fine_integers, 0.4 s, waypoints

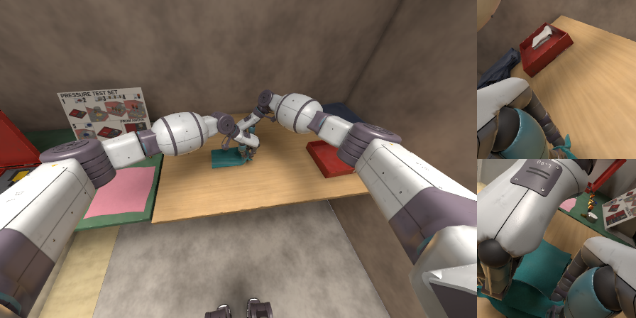R 792 -115 67, -9 2 -100, -3 100 2, 0, tips 21 46 153, 24 70 155, 9 56 78. L 697 -125 66, 8 -3 -100, -4 100 -3, 0, tips 21 -42 153, 25 -65 155, 9 -56 79. Base. Camera 154 -9 699, 64 -7 -77, -12 -99 0
79156,-11522,6650,543,-30561,-311,0,2137,4564,15326,2430,7000,15506,874,5584,7844,69689,-12544,6562,-588,30570,-463,0,2070,-4236,15314,2545,-6546,15537,898,-5591,7873,0,0,0

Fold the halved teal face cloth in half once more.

79076,-10638,7461,553,-30560,-310,0,2326,6002,14858,2670,5652,15039,874,5584,7831,69563,-11383,7397,-582,30581,-464,0,2259,-5824,14833,2788,-4915,14923,900,-5594,7862,9,5,1
